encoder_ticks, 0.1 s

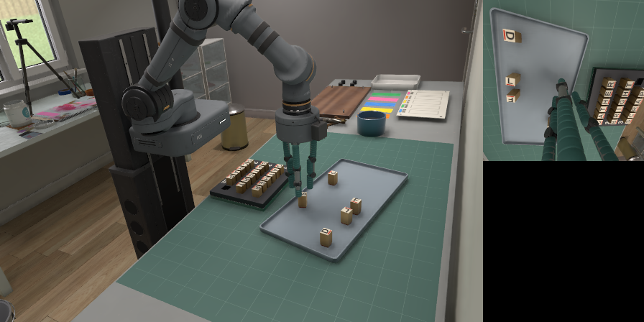R joints 71 -82 36 99 -14 53 44, 489 -73 72, -1 0 -100, -73 -68 0, 37. Torso joints 738. Base. Camera 791 -808 546, -48 76 -44, 87 48 -11
2853,1117,2454,3178,1891,2650,2551,37,738,0,0,2048

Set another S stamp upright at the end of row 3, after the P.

2856,1112,2459,3181,1894,2633,2560,37,738,0,0,2048
